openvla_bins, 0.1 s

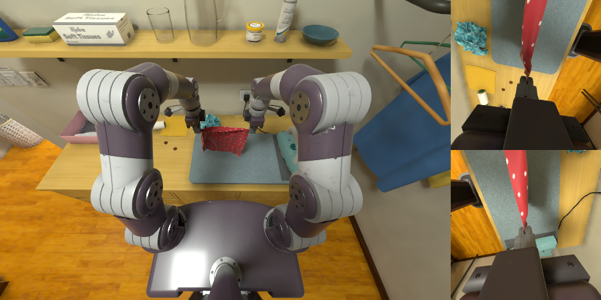R 123 -90 681, 1 49 87, 0 -87 49, 2. L -126 -90 680, 0 49 87, 0 87 -49, 2. Base. Head 0 57. Camera 1679, 0 -54 -84

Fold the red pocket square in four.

128 129 119 128 128 128 1 128 129 119 128 128 128 4 128 128 128 128 128
